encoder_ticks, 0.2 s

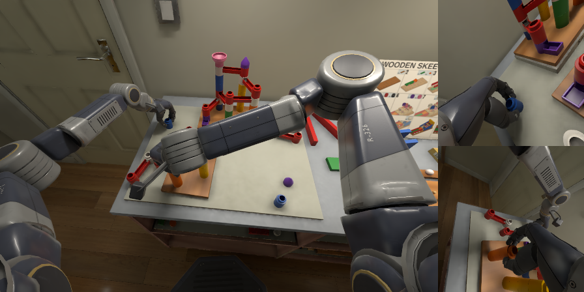R joints 1 99 -100 104 58 -65 67, 388 124 943, 9 -7 -99, 70 71 1, 28, tips 14 26 124, 24 68 125, 6 71 125, -10 43 56, -22 42 51. L joints 33 76 -85 54 83 -49 -12, 680 191 860, 0 0 -100, -86 50 0, 25, tips 16 -28 124, 24 -68 125, 6 -68 125, -10 -42 56, -22 -41 51. Torso joints 542. Base. Camera 110 -3 1397, 62 -3 -78, -5 -100 0
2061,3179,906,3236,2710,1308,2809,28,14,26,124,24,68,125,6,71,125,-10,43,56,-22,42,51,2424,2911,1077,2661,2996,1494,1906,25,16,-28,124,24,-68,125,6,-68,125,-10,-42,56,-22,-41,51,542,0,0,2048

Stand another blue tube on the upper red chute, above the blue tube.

2063,3185,915,3237,2720,1303,2803,43,15,17,124,24,75,125,6,78,125,-10,41,58,-21,41,54,2425,2911,1076,2661,2996,1495,1906,10,17,-39,121,23,-63,124,6,-63,123,-11,-43,55,-21,-41,52,543,0,0,2048
